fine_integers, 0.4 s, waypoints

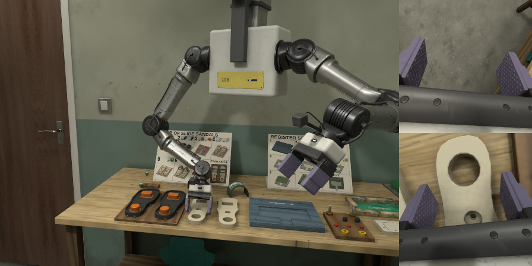R 251 -91 30, 56 22 -80, 36 -93 0, 84. L 565 375 355, 45 -45 -77, -71 -71 0, 94. Base. Camera 1224 532 576, -83 -53 -19, -54 84 1
25097,-9076,2982,-28252,-5316,-9424,8360,56509,37491,35480,25270,-10454,9113,9400,0,0,0

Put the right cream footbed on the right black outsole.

25074,-9034,2967,-28256,-5316,-9410,5660,56480,37518,35470,25271,-10454,9111,9400,2,2,0
